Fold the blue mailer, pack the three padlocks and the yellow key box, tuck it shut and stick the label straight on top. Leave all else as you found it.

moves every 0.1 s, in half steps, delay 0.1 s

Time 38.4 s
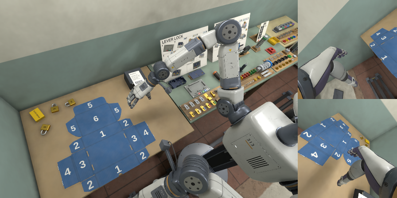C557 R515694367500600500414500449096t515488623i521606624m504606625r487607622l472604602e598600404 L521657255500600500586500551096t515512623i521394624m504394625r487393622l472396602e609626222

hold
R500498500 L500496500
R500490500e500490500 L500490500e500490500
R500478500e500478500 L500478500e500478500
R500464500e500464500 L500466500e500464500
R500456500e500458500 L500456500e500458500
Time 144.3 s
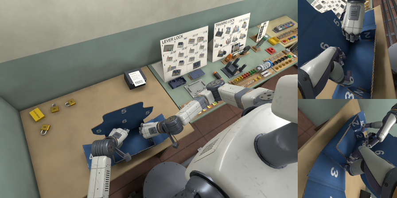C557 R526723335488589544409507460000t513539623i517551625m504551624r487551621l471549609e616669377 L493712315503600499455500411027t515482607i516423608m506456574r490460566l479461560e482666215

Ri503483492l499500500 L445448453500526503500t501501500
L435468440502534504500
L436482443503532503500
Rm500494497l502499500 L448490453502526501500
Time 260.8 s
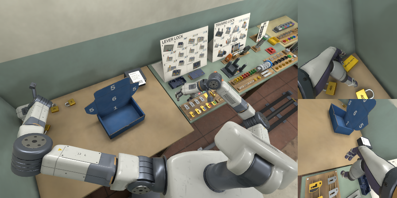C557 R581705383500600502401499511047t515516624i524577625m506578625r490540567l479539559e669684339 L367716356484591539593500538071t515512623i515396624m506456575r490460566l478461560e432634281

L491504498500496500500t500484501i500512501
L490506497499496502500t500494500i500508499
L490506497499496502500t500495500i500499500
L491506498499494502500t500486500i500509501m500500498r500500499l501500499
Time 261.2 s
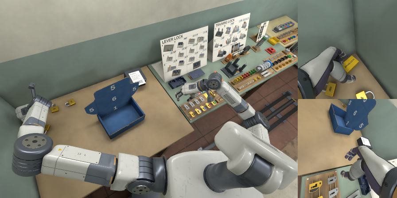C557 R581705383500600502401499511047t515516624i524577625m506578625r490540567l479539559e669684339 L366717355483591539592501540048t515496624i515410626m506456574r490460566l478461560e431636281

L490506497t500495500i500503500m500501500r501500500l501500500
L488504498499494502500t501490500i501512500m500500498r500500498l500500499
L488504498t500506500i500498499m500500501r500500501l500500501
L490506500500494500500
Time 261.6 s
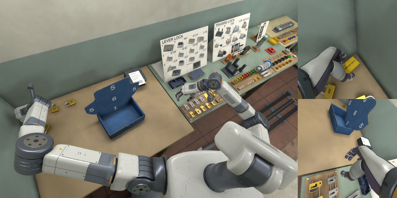C557 R581705383500600502401499511047t515516624i524577625m506578625r490540567l479539559e669684339 L364718355481591537590502543034t516486624i515418626m506456573r490460565l479461559e431638283

L490506497502494501500
L490506500500494503500
L488504498499496502500
L488504498499496502500t500501500
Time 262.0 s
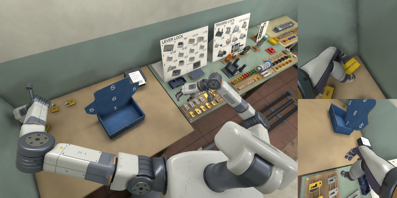C557 R581705383500600502401499511047t515516624i524577625m506578625r490540567l479539559e669684339 L362719355478590537589503546043t515493624i515413625m506456574r490460566l479461560e431639285

L491504498499496502500
L494504498
L497502500500498500500
hold
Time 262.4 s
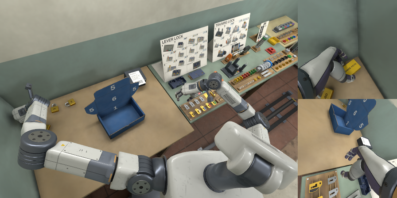C557 R581705383500600502401499511047t515516624i524577625m506578625r490540567l479539559e669684339 L360720354477591535588504548044t515494624i515413625m506456574r490460566l479461560e431639286

hold
hold
L500512500
L497524500
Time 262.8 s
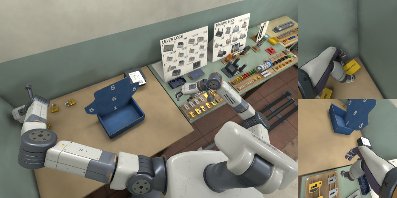C557 R581705383500600502401499511047t515516624i524577625m506578625r490540567l479539559e669684339 L360720354477591536587503548044t515494624i515413625m506456574r490460566l479461560e432639287

L497534500
L497534503
L499532502
L500528500
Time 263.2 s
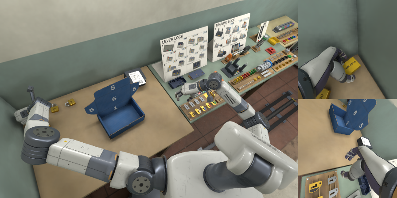C557 R581705383500600502401499511047t515516624i524577625m506578625r490540567l479539559e669684339 L359727355477591535587503548044t515494624i515413625m506456574r490460566l479461560e432641291

L500518500
L500508500
L500502500
hold
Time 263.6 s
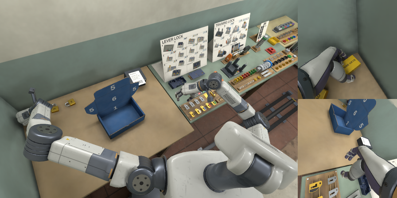C557 R581705383500600502401499511047t515516624i524577625m506578625r490540567l479539559e669684339 L359729354477591536587503548044t515494624i515413625m506456574r490460566l479461560e432642292

hold
L500500500t500495500i500505500
hold
Li500505500
Lt500496500i500505500
Lt500496500i500505500
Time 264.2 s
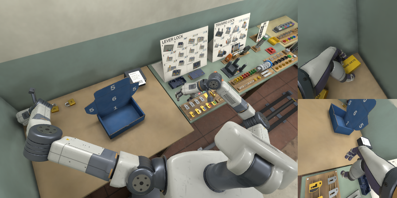C557 R581705383500600502401499511047t515516624i524577625m506578625r490540567l479539559e669684339 L359729354477591536587503548037t515490624i515418625m506456574r490460566l479461560e432642292

Li500505500
Lt500496500i500505500
Lt500495500i501506500l500500499
Lt501482498i502517497m500500497r500500497l500500498
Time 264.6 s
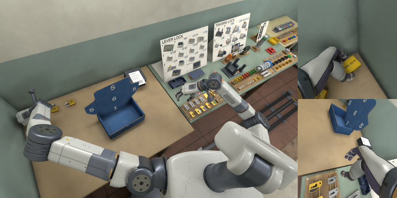C557 R581705383500600502401499511047t515516624i524577625m506578625r490540567l479539559e669684339 L359729354477591536587503548033t515487624i515422626m506456574r490460566l479461560e432642292

Lt502470493i503528492l501500497
Lt502467492i503531491m500500497r500500497
Lt503466491i504533490m500500497r500500497l501499497
Lm500500497r500500497
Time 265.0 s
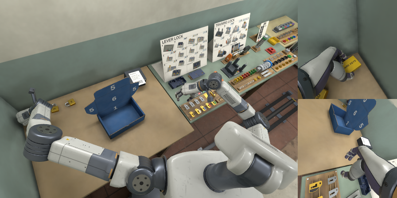C557 R581705383500600502401499511047t515516624i524577625m506578625r490540567l479539559e669684339 L359729354477591536587503548029t515484624i514425625m506456571r490460563l479461557e432642292

Lm500500497r500500497l500500498
L503492500m501500497r500500497l500500498
L510476500
L517464498m500500497r500499497l500499498
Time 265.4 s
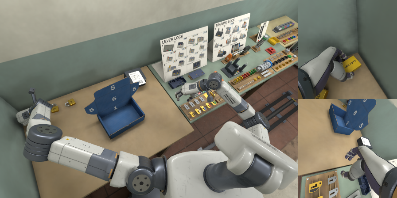C557 R581705383500600502401499511047t515516624i524577625m506578625r490540567l479539559e669684339 L360727355477591536587503548029t515484624i516424625m507456566r490460559l479460554e432642291

L520458498
L515466497
L507482501t503467491m500499498r499499499l500499499
hold
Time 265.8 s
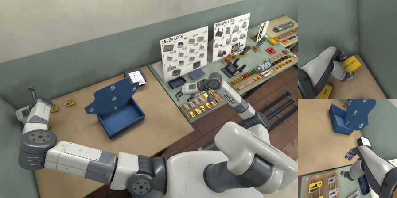C557 R581705383500600502401499511047t515516624i524577625m506578625r490540567l479539559e669684339 L363721354477591536587503548029t515484624i516424625m506456564r490459557l479459552e431640285

hold
L500500500r500499499l500500499
L500494500
L501474498e500488490
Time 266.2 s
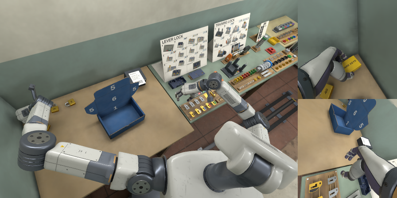C557 R581705383500600502401499511047t515516624i524577625m506578625r490540567l479539559e669684339 L363721354477591536587503548029t515484624i516424625m506455563r490458556l478459551e431640285

L503452500500504500500e501476480
L517446495499514502500e502460468
L529458490497524500500e507448462
L539474483497532500500
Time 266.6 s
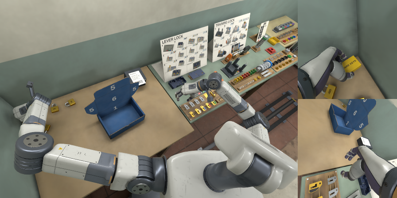C557 R581705383500600502401499511047t515516624i524577625m506578625r490540567l479539559e669684339 L366712354480591537591504541029t515484624i516424625m506455563r490458556l478459551e432633280

L544486481497538500500
L548494479496542502500
L550498479496542502500
L550496479497542500500
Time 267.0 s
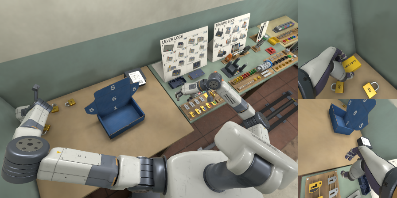C557 R581705383500600502401499511047t515516624i524577625m506578625r490540567l479539559e669684339 L374710350488591539598506518029t515484624i516424625m506455563r490458556l478459551e435621274

L549496481496542499500
L549496481496542499500
L551498482497542500500t504467491r500499500
L551496482497542500500
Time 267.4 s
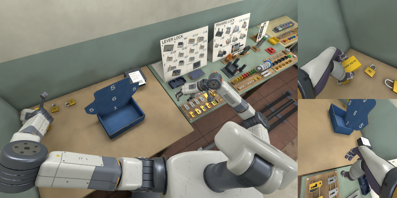C557 R581705383500600502401499511047t515516624i524577625m506578625r490540567l479539559e669684339 L384710347499592538599506489029t515484624i516424625m506455563r490458556l478459551e438614267

L551496482496544502500
L549496483496544502500
L549498483497542500500
L548496482497542500500
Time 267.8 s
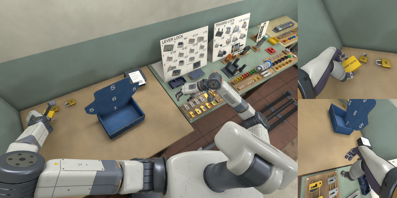C557 R581705383500600502401499511047t515516624i524577625m506578625r490540567l479539559e669684339 L395709343508593535592507461029t515484624i516424625m506455563r490457556l478459551e440611260

L551496482496542502500
L549496483496542502500
L551496485497542500500
L549496483496542499500
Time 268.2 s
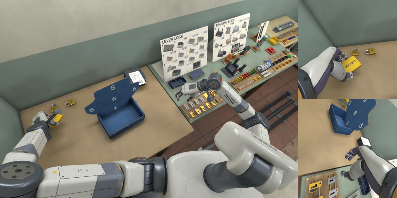C557 R581705383500600502401499511047t515516624i524577625m506578625r490540567l479539559e669684339 L405708339517594529577506436029t515484624i516424625m506455563r490457556l478459551e442610255

L551496482494542501500
L553494482496542502500
L560494479497542500500
L568492473497542500500t505467491
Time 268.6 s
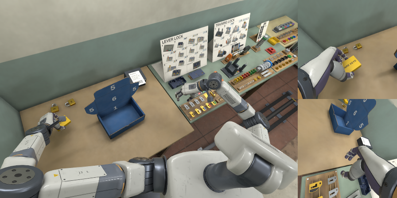C557 R581705383500600502401499511047t515516624i524577625m506578625r490540567l479539559e669684339 L416707336523595521555505417029t515484624i516424625m506455563r490457556l478459551e445607252

L580490464497544500500e519486467
L592486459499540502500
L605484456499536502500
L613484468499532502500
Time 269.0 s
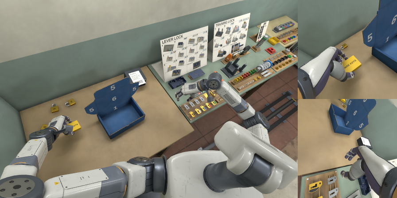C557 R581705383500600502401499511047t515516624i524577625m506578625r490540567l479539559e669684339 L435705327527596511527504404029t517484624i516425625m506455563r490457556l478459551e450603244

L618486490499530502500
L615490521499526502500
L607494545500522500500
L603498563500520500500
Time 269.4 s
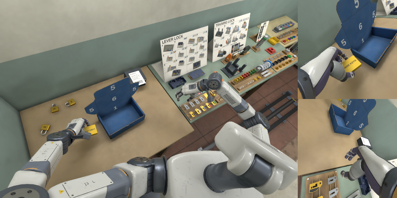C557 R581705383500600502401499511047t515516624i524577625m506578625r490540567l479539559e669684339 L455703327527596506511503401029t517484624i516425625m506455563r490457556l478459551e452599246

L600500573500518500500
L598500576500516500500
L596500578500516500500
L598500576500516500500
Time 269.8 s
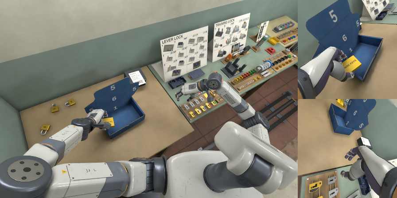C557 R581705383500600502401500511047t515516624i524577625m506578625r490540567l479539559e669684339 L475703342527596502498503400029t517484624i516425625m506455563r490457556l478459551e449598264

L596500578502516501500
L592508574502516501500t502467491
L584522568503514500500
L561548549501510498500
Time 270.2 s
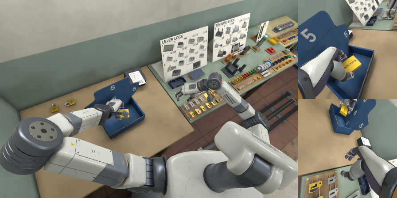C557 R581705383500600502401499511047t515516624i524577625m506578625r490540567l479539559e669684339 L496705357526597499486503401029t517484624i516425625m506455563r490457556l478459551e449600286

L530576527e462582567
L505590509e455594543
L496590502
L497570500
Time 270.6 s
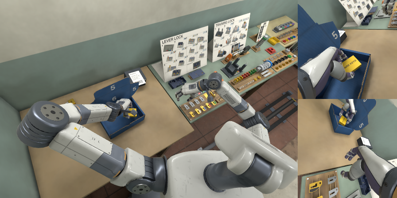C557 R581705383500600502401500511047t515516624i524577625m506578625r490540567l479539559e669684339 L500721361527596498484503401029t517484624i516425625m506455563r490457556l478459551e442617297

L498548499
L500526500
L500512500
hold
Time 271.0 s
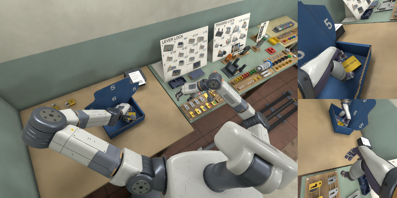C557 R581705383500600502401499511047t515516624i524577625m506578625r490540567l479539559e669684339 L500727361526596499484503401029t517484624i516425625m506455563r490457556l478459551e439625298

hold
Lt502468492i503531491
Lt501484497i501516497
Lt500501500i501500500
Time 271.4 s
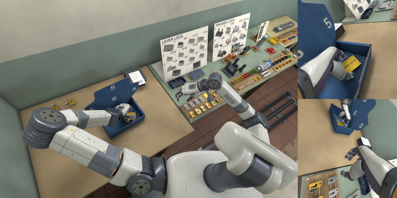C557 R581705383500600502401499511047t515516624i524577625m506578625r490540567l479539559e669684339 L500728361527596499484503401029t516484624i515424625m506455563r490457556l478459551e439625298

Lt500502500i501498500
Lt500504500i500496500
Lt500508500i500492500m500501503r500502502l500501501
Lt499506500i499492500m500501507r500503504l500501503
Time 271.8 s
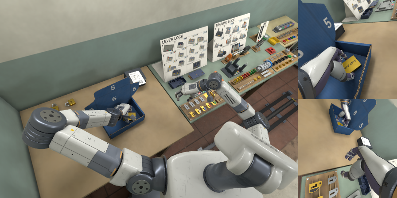C557 R581705383500600502401499511047t515516624i524577625m506578625r490540567l479539559e669684339 L500728361527596499484503401040t516491625i516417626m506456565r490458557l478459551e439625298

Lt499503500i500496500m500502507r500502507l501503504
Lt499499500m500500506l501501505
L500488500i500501500m500500505r500501503
L500472500r500500502l501500503
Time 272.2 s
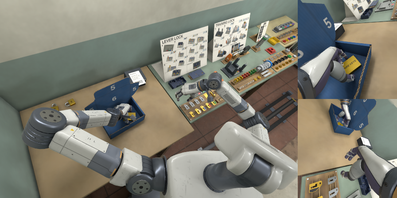C557 R581705383500600502401499511047t515516624i524577625m506578625r490540567l479539559e669684339 L500726361527596499484503401041t515492625i515415625m506457573r490460563l479461557e439624298

L500450500r500500502l500500502
L500436500r500500502l500500502
L500428500
L500424500r500500501
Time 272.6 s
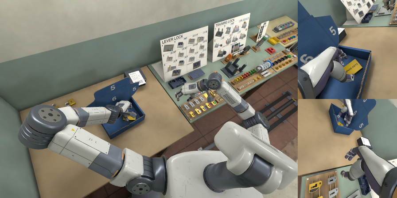C557 R581705383500600502401499511047t515516624i524577625m506578625r490540567l479539559e669684339 L500716361526596499484503401041t515492625i515415626m506457574r490460565l478461559e443612294

L500430500
L500442500
L500462500
hold
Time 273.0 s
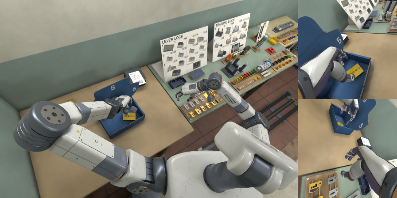C557 R581705383500600502401499511047t515516624i524577625m506578625r490540567l479539559e669684339 L500704361526596499484503401041t515492625i515415626m506457574r490460566l478461559e450600290

hold
hold
L500500500
Lt500502500i501496500m500500505
Lt500509501i503490501m499496523
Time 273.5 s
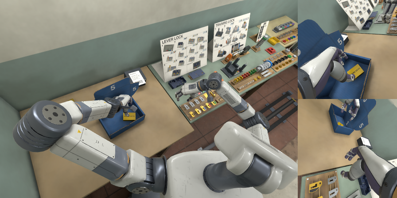C557 R581705383500600502401499511047t515516624i524577625m506578625r490540567l479539559e669684339 L500704361526596499484503401041t515492625i515415626m506457574r490460566l478461559e451599290

Lt500516500i506483500m498473544
Lt500517498i506484498m500450542
Lt500511498i505490498m501443525
Lm502468507
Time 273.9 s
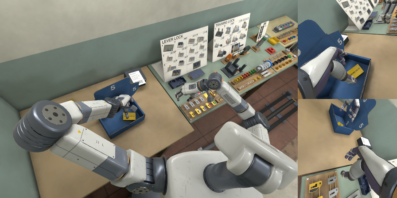C557 R581705383500600502401499511047t515516624i524577625m506578625r490540567l479539559e669684339 L500704361526596499484503401091t515510624i522397625m505411625r490460566l478461559e451599290

Lm501483500
Lt500501500
L495500496t500494501i501508501m500508500
L477500481500496500500t500489501i501512501m500512500
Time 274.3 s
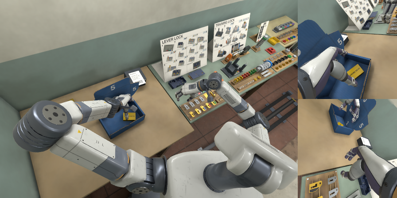C557 R581705383500600502401499511047t515516624i524577625m506578625r490540567l479539559e669684339 L500704361526596499484503401096t515512623i523395625m506395625r490460566l478461559e451599289

L452500464500492500500t500486501i500511500m500512500
L427498444499490502500t500489501m500512500
L410498430500488503500t500495499i500508499m500511500
L405498423499488502500t500496498i500509500m500505500
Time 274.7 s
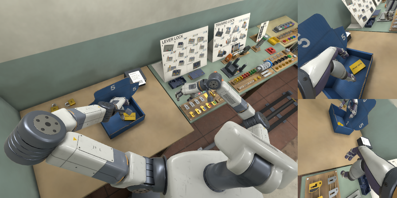C557 R581705383500600502401499511047t515516624i524577625m506578625r490540567l479539559e669684339 L487703351526597501490503401069t515496625i524410625m506415625r490460566l478461559e448599275

L405498423500486500500t500492499i500505500m500503500
L404498425499486502500t500501500
L402498424499486502500t500492500i500505500m500506499r500500499
L401500425497488503500t500499500i500501500m500501500r500500501e522496422
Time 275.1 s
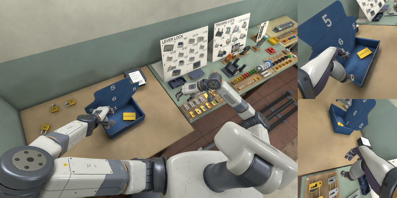C557 R581705383499600502401499511047t515516624i524577625m506578625r490540567l479539559e669684339 L470703338526597503499503400062t515493625i524415625m506417625r490460566l478461559e451598255

L399500431499486502500t501489500i500504500m500503500r500500499l500500499
L392504446497484500500t500499500i500499500m500498501r500500501l500500501
L386506467497480500500t500501500m500498500
L383512498496478502500i500499500
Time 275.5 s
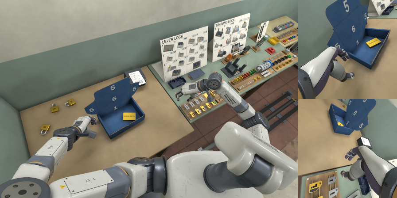C557 R581705383499600502401499511047t515516624i524577625m506578625r490540567l479539559e669684339 L450703326525597505509503400052t515486625i524418625m506419625r490460566l478461559e452600245

L388514528497476503500
L398516554497474503500
L408514572499474502500
L427512590499474502500
